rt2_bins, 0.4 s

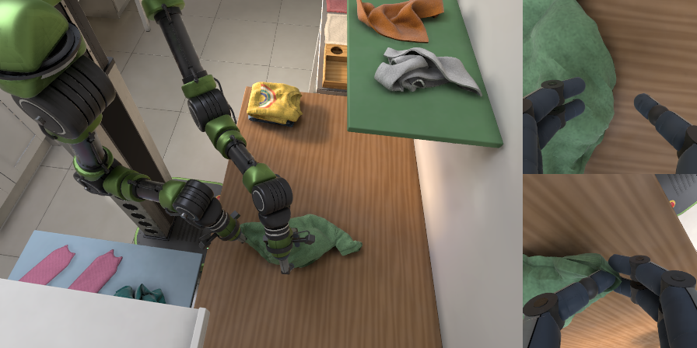R 359 -257 895, 11 28 -95, -80 59 8, 0, tips 0 -4 140, 12 7 145, -12 7 144. L 529 -312 913, 31 3 -95, 0 -100 -3, 46, tips 0 32 145, 12 -31 147, -12 -31 146. Base. Camera 481 -572 1766, -7 51 -86, 99 14 0

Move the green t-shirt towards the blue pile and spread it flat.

0 128 128 128 128 128 128 255 128 128 128 128 128 128 128 128 128 119 126 110 148 124 136 173 128 125 128 128 130 128 128 130 128 128 128 128
